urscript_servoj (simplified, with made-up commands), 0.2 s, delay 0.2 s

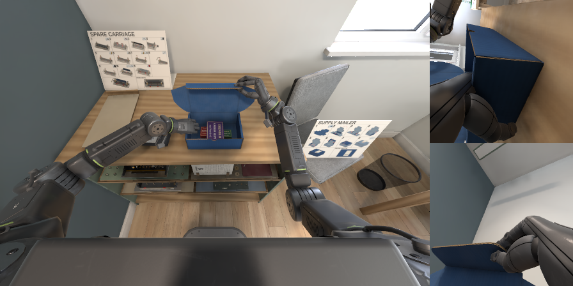R joints 25 13 -6 88 123 -46 -67, 586 -83 1038, 37 92 -13, 30 1 95, 0, tips 15 37 103, 19 46 107, 4 46 105, -12 45 105, -24 40 92. L joints 45 45 -59 101 65 -41 -58, 558 117 827, 60 0 -80, -1 100 0, 32, tips 13 -17 104, 17 -62 105, 4 -62 105, -11 -62 103, -23 -63 92. Torso joints 679. Base. Head 0 54. Camera 121 0 1340, 58 0 -81, 0 -100 0
right: servoj([0.4409, 0.2182, -0.1092, 1.5444, 2.1511, -0.7990, -1.1694])
right: rq_move(255)
right: set_thumb([0.015, 0.037, 0.103])
right: set_index([0.019, 0.046, 0.107])
right: set_middle([0.004, 0.046, 0.105])
right: set_ring([-0.012, 0.045, 0.105])
right: set_little([-0.024, 0.040, 0.092])
left: servoj([0.7797, 0.7814, -1.0314, 1.7561, 1.1306, -0.7216, -1.0081])
left: rq_move(154)
left: set_thumb([0.013, -0.017, 0.104])
left: set_index([0.017, -0.062, 0.105])
left: set_middle([0.004, -0.062, 0.105])
left: set_ring([-0.011, -0.062, 0.103])
left: set_little([-0.023, -0.063, 0.092])
set_torso([0.679])
set_base([0.000, 0.000, 0.0000])
set_head([-0.0013, 0.9505])

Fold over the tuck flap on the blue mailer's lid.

right: servoj([0.6187, 0.1065, -0.0448, 1.0369, 2.3249, -1.2074, -1.6968])
right: set_thumb([0.017, 0.036, 0.103])
right: set_index([0.019, 0.047, 0.107])
right: set_middle([0.004, 0.045, 0.105])
right: set_ring([-0.012, 0.045, 0.104])
right: set_little([-0.024, 0.041, 0.092])
left: servoj([0.7655, 0.7823, -1.0343, 1.7510, 1.1114, -0.6938, -1.0207])
left: rq_move(153)
left: set_middle([0.004, -0.062, 0.106])
set_torso([0.678])
set_base([0.000, 0.000, 0.0002])
set_head([-0.0012, 0.9487])
